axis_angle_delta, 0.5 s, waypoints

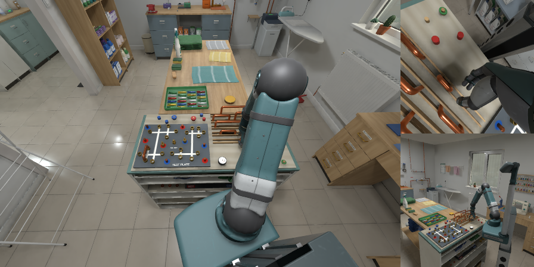R 426 -263 88, 59 -13 -80, -78 17 -60, 29, tips 15 25 125, 24 69 125, 6 69 125. Base. Head -21 51. Camera 11 146 792, 58 -22 -78, -35 -94 0

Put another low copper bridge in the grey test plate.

position: -0.9 -4.3 -1.1; rotation: 0.02 0.03 -1.00 7.1; gripper: 2.8; thumb: 0.0 0.0 0.0; index: 0.0 0.0 0.0; middle: 0.0 0.0 0.0
base: 0.0 0.0 0.0
